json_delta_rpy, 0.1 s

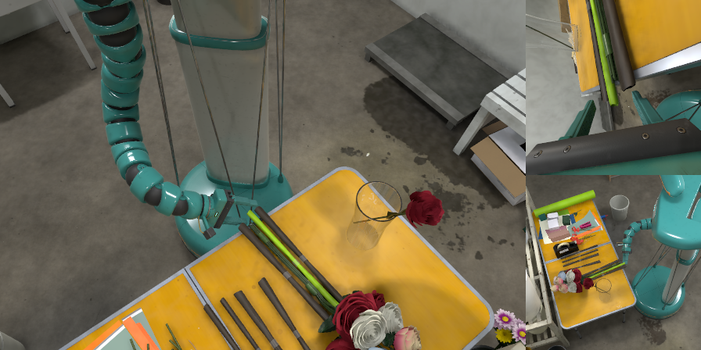R 307 146 12, -26 82 -51, 44 -37 -82, 65. Camera 832 296 1115, -51 -10 -85, -16 99 -2

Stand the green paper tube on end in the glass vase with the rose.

{"arm": {"position": {"x": 0.2, "y": 0.4, "z": 0.2}, "rotation": {"roll": 0.4, "pitch": 0.1, "yaw": 0.3}, "grip": 0.55}}
